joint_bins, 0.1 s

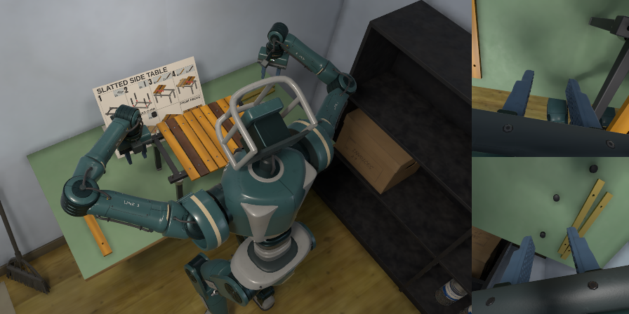R joints 83 71 -59 99 -89 114 -98, 422 -407 273, 1 0 -100, 82 58 0, 42. L joints 121 48 -112 111 -70 85 49, 417 205 243, -1 0 -100, -14 -99 0, 42. Torso joints 367. Base. Camera -384 540 1416, 41 -42 -81, -64 -77 7

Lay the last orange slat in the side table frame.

129 128 128 127 128 129 128 98 125 137 123 121 122 128 115 97 127 128 128 128
